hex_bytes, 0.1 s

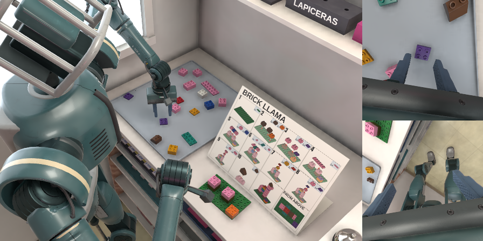R -30 905 585, -6 96 26, -8 26 -96, 110. L -80 1062 1099, 1 100 0, -99 1 -11, 44. Base. Camera 1120, -1 71 71, 100 1 0

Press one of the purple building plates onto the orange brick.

80080080080080080000080180484F800800800995800800800
